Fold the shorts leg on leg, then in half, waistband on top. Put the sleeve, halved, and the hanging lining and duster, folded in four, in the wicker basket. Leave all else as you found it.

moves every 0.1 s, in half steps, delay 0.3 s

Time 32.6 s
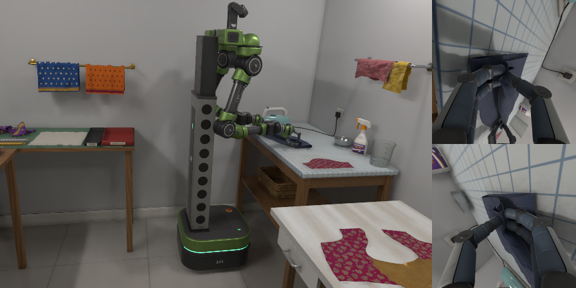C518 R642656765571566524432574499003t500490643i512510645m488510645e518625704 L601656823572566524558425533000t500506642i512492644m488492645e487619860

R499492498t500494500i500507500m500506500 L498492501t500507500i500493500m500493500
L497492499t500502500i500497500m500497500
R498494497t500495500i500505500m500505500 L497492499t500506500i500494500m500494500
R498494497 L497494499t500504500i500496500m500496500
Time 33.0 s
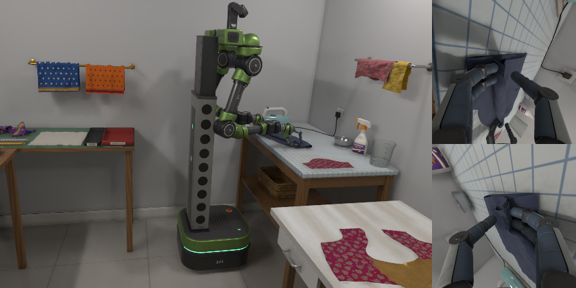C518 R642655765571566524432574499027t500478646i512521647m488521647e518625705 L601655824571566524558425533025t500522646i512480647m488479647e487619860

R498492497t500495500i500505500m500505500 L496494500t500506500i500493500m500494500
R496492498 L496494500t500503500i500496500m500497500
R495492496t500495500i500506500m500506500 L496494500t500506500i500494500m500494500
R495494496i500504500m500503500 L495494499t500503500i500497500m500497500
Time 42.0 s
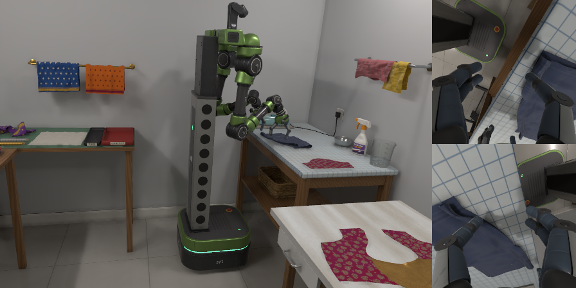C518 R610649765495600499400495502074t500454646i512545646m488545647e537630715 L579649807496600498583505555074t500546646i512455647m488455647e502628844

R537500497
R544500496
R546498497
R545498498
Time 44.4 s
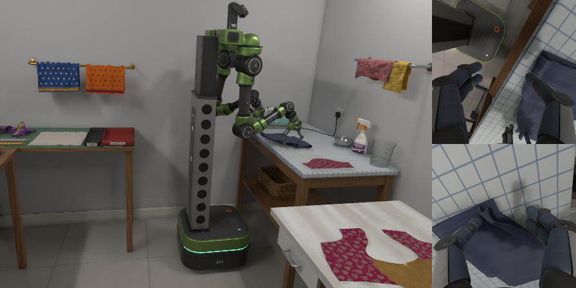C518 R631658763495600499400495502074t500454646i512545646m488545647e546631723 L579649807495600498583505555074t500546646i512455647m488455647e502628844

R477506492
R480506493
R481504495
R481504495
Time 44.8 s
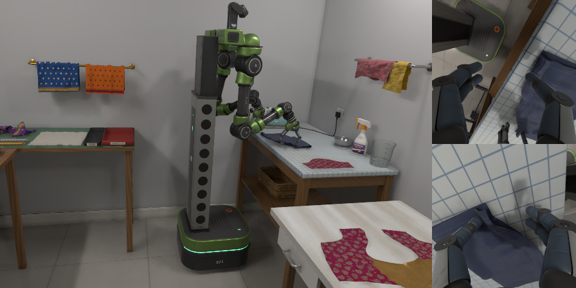C518 R627659761495600499400495502075t500453646i512545646m488545647e542631720 L579649807495600498583505555074t500546646i512455647m488455647e502628844

R483502494
R484498493
R486490492t500502500
R488482491
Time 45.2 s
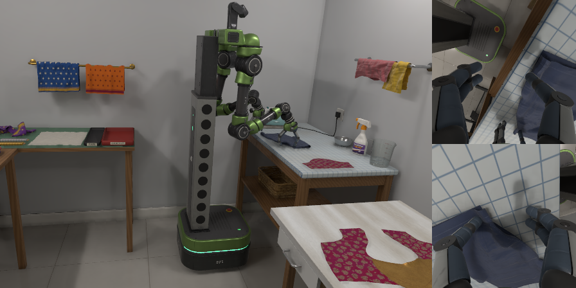C518 R624659760495600499400495502076t500452645i512545646m488545647e540630719 L579649807496600498583505555074t500546646i512455647m488455647e502628844

R492476491t500502500
R493476492
R497478495
R498484497
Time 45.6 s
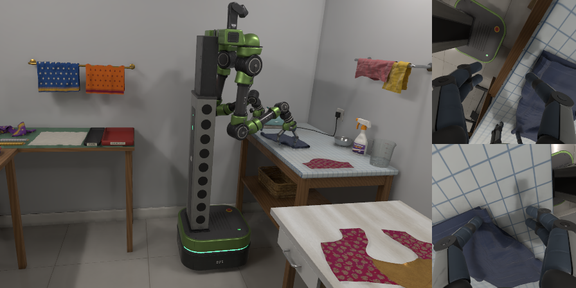C518 R622657759495600499400495502074t500454645i512545646m488545647e538630718 L579649807495600498583505555074t500546646i512455647m488455647e502628844

Rt500499500
hold
hold
R497498499 L498498501
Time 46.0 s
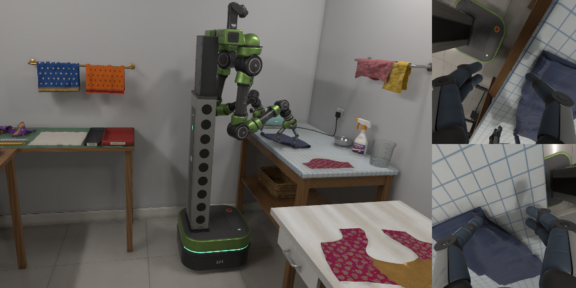C518 R622654758495600499400495502074t500454645i512545646m488545647e539630718 L579649807496600498583505555074t500546646i512455647m488455647e502628844

R497490499e500492500 L498490501e502492499
R497476499e500478500 L497476499e502478499
R498460501e501462502 L497460499e502462499
R500444500e504452502 L497444499e505452497
R500436500e504448502 L497438499e504448495
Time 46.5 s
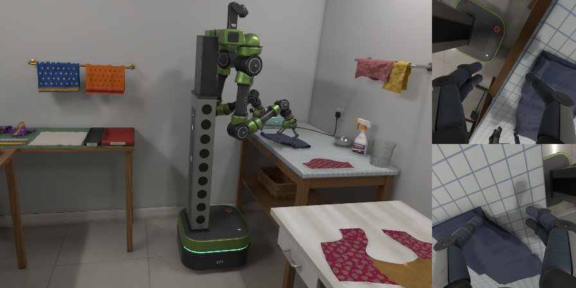C518 R622653758495600499400495502075t500453645i512545646m488545647e539629718 L579648807495600498583505555074t500546646i512455647m488455647e502627844

R499436498e504446502 L497438499e504448495
R497442499e503446501 L498442501e502448496
R497446499e500448500 L498446501e502448499
R498448501e500448500 L500448500e502448499
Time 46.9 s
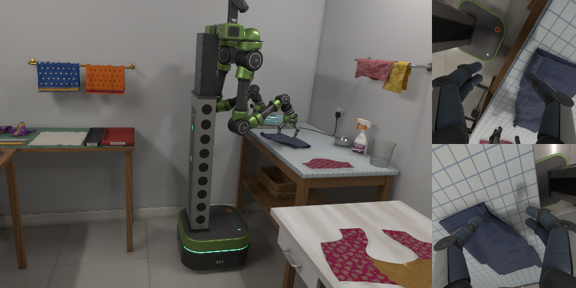C518 R622643758495600499400495502075t500453645i512545646m488545647e540621719 L579638807496600498583505555074t500546646i512455647m488455647e503619843

R498448501e500448500 L499448498e502448499
R498448501e500448500 L499450498e500448500
R499450498e499448498 L497452499e500448500
R499458498e496448498 L497458499e495446503
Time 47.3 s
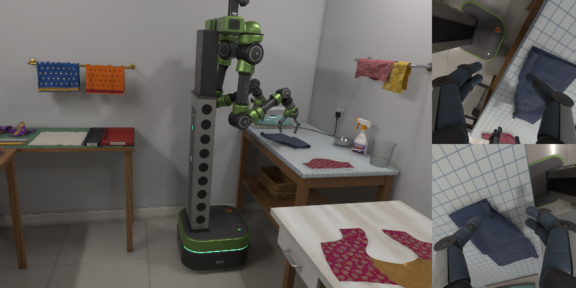C518 R622634758495600499400495502075t500453645i512545646m488545647e540612719 L579629807495600498583505555074t500546646i512455647m488455647e503610843

R497474499e494458497 L497472499e495458503
R497488499
R497496499
hold
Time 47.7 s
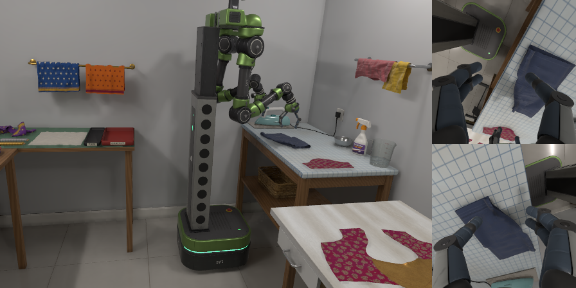C518 R622627758495600499400495502075t500453645i512545646m488545647e539604719 L579622807495600498583505555074t500546646i512455647m488455647e503601844

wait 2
B500494500
B499485500
B498475500
B497466500
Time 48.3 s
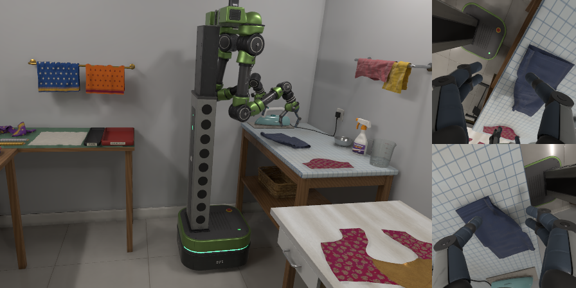C518 R622627758495600498400495502075t500453645i512545646m488545647e539603718 L579622807495600498583505555074t500546646i512455647m488455647e503600843

B496457500
B495449500
B495444500
B494440500
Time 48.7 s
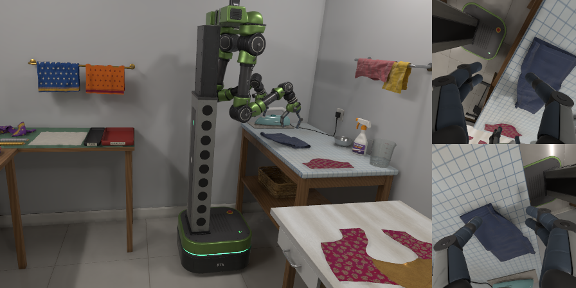C518 R624626747495600498400495502075t500453645i512545646m488545647e541603704 L580622796496600498583505555074t500546646i512455647m488455647e505600829

B494436500
B494433499
B494433499
B494434500
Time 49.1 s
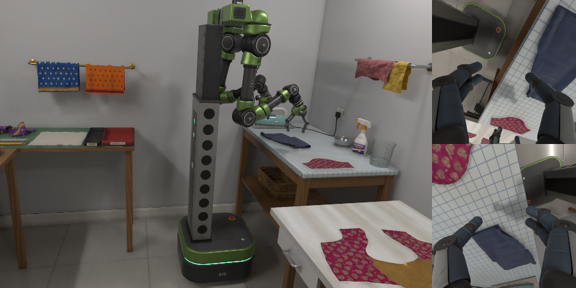C518 R627627722495600498400495502075t500453645i512545646m488545647e544603678 L583622771495600498583505555074t500546646i512455647m488455647e508600803

B494436500
B494439500
B495445500
B496451500
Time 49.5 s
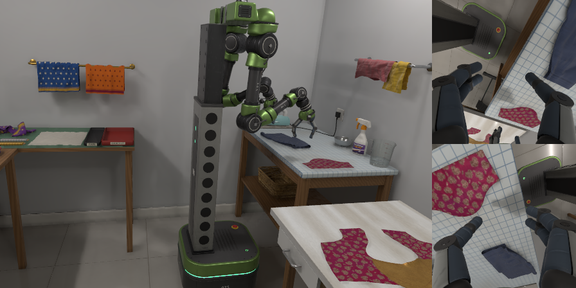C518 R631627692495600499400495502075t500453645i512545646m488545647e548603650 L587622741495600498583505555074t500546646i512455647m488455647e512600775

B496458500
B497466500
B498475500
B498484500
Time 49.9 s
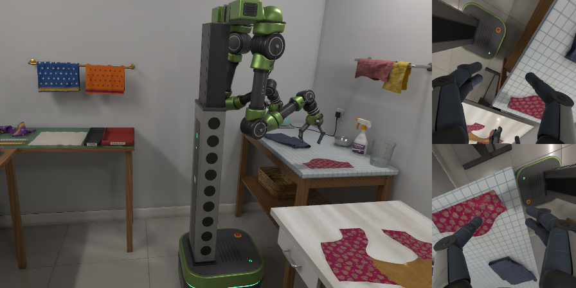C518 R634627669495600499400495502075t500453645i512545646m488545647e551603628 L590621718496600498583505555074t500546646i512455647m488455647e514600753

hold
hold
hold
hold
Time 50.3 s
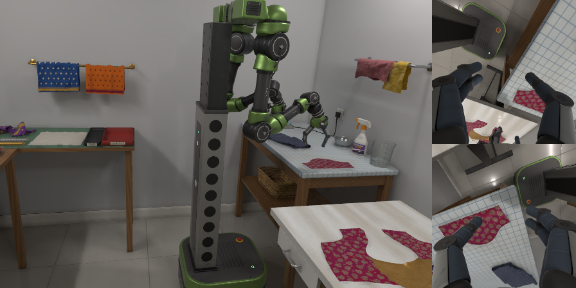C518 R635627659495600499400495502075t500453645i512545646m488545647e552603620 L592622708495600498583505555074t500546646i512455647m488455647e515600746

hold
hold
hold
hold
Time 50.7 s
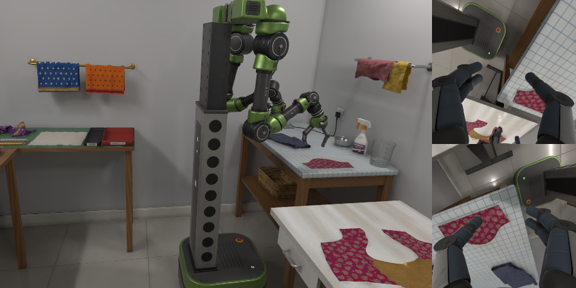C518 R635626661495600498400495502075t500453645i512545646m488545647e552603621 L591622710496600498583505555074t500546646i512455647m488455647e515600746

hold
hold
L502500503500498500500
L506500506500496500500m500501500
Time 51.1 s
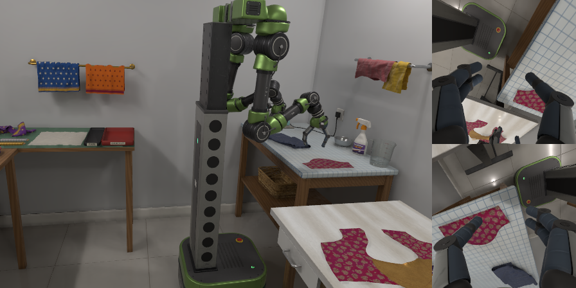C518 R635626660495600499400495502075t500453645i512545646m488545647e552603620 L591621709496600498583505555074t500546646i512455647m488455647e515600746

L511502512500492500500t500499500i500501500
L518504520502486499500t500499500i500500499
L528506528502482499500t500495500i500503500m500504500
L535508537502476499500t500497500i500503500m500503500
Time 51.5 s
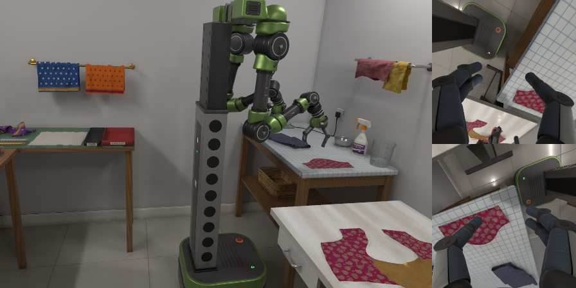C518 R635626660495600499400495502075t500453645i512545646m488545647e552603620 L592622710495600498582505556074t500546646i512455647m488455647e515600745

L544510544502472499500t500495500i500505500m500504500
L552510551502466499500t500488498i500510499m500510499
L559514559503462498500t500498500i500502500m500502500
L564514565503458498500t500491499i500507500m500508500
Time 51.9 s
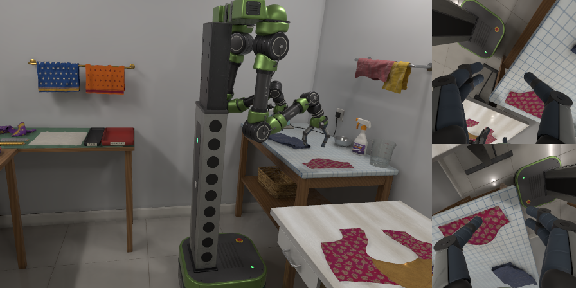C518 R635626660495600499400495502075t500453645i512545646m488545647e552603620 L597623714496600498576504565068t500543646i512458647m488458647e517601741

L569516569503456498500t500502501i500500501m500500501
L570518570503454498500t500500501
L569520569503454498500t500501500i500501500m500499500
L566520568503456498500i500501500m500501500
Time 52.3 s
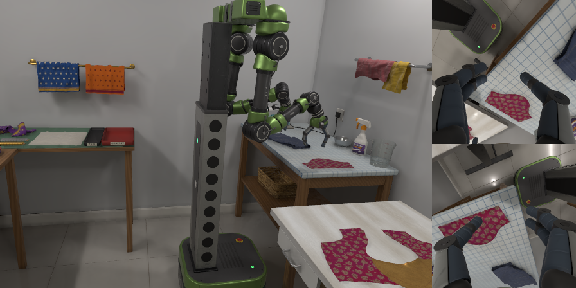C518 R635626660495600499400495502075t500453645i512545646m488545647e552603620 L607625724497600498560503580053t500535645i512464646m488465646e524603735

L564520565505458497500t500495499i500504499m500504499
L561520562505460497500t500497500m500504500
L558522557503462498500t500495499i500505499m500504499
L554522554503464498500t500489498i500509499m500509499
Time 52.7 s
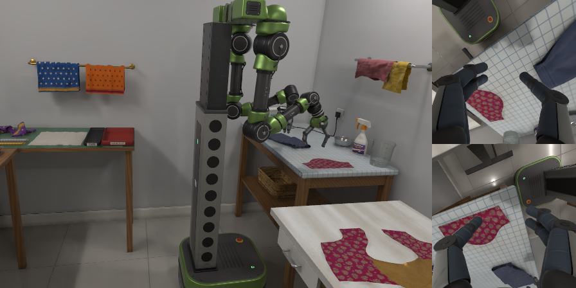C518 R635627660495600499400495502075t500453645i512545646m488545647e552603620 L619629736497600499537502593054t500535645i512465647m488465647e535603732

L551522549503466498500t500498500i500501500m500502500
L547522547503468498500t500494500i500505500m500506500
L545522543502470499500t500504502i500499501m500498501
L542522541502472499500t500503501m500499501
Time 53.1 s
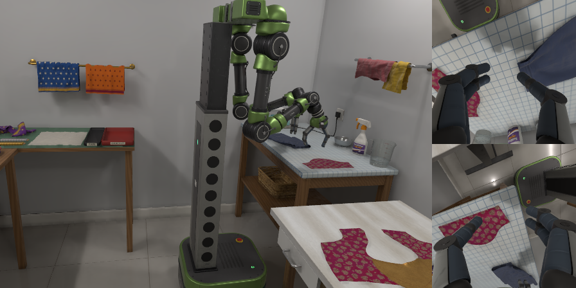C518 R635626660495600499400495502075t500453645i512545646m488545647e552603620 L629633746498600500515500599038t500527644i512472646m488472646e546603732

L537524536502474499500t500503501
L532524532502476499500t500501500m500499500
L529524527501480497500
L525524523501482497500
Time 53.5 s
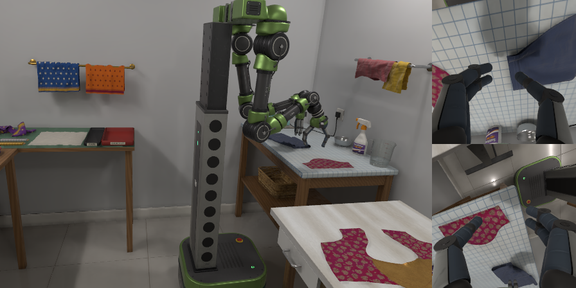C518 R635626660495600499400495502075t500453645i512545646m488545647e551603620 L636637753498600501498499600041t500529645i512472647m488472647e555601733

L523524519502484499500
L520524519502486499500
L519526517502486499500
L516526516502488499500
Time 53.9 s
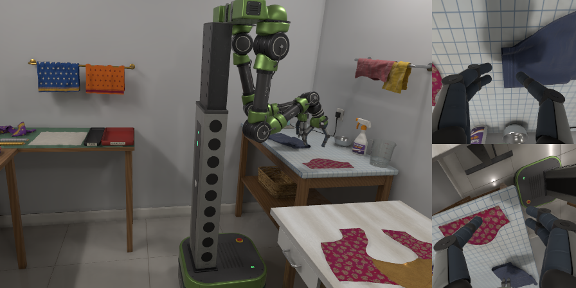C518 R635626660495600499400495502075t500453645i512545646m488545647e551603620 L641641758499600501486499599041t500530645i512471647m488471647e560600734

L514526513502488499500
L513526511502490499500
L509524508502492499500
L507522508500494500500
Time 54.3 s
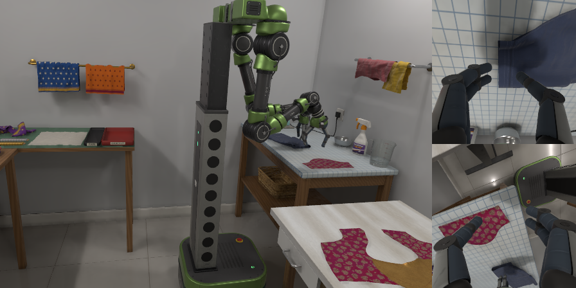C518 R635626660495600499400495502075t500453645i512545646m488545647e551603620 L644645761499600502479498598041t500530645i512471647m488471647e563599735

L505518504499496498500
L504516502
L501514502
L500510500500498500500
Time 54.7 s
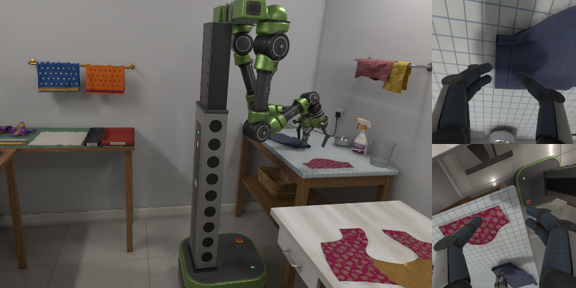C518 R635626660495600499400495502075t500453645i512545646m488545647e551603620 L647650763499600502474497596041t500530645i512471647m488471647e566598736

L497506499
L497504499
hold
hold
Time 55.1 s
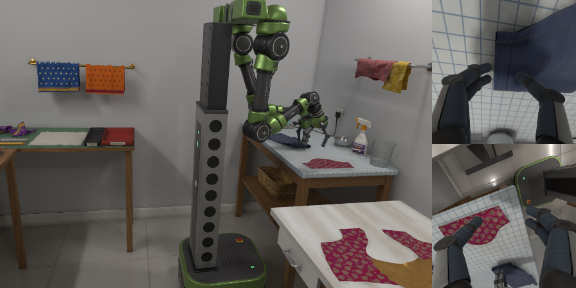C518 R635626660495600499400495502075t500453645i512545646m488545647e551603620 L647652763499600502473498596041t500530645i512471647m488471647e566597736

hold
hold
hold
hold
L498498497
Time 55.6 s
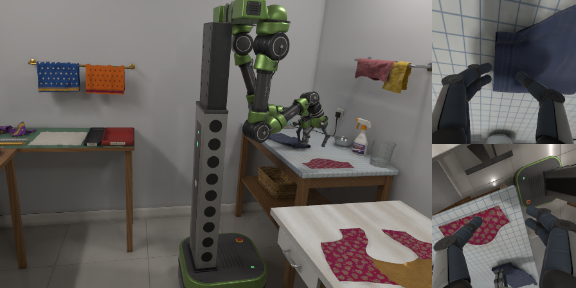C518 R635626660495600499400495502075t500453645i512545646m488545647e551603620 L647653763499600502472498596041t500530645i512471647m488471647e566598736

hold
hold
L497498499
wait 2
L498502501
L498504501
L498510501
L498516501
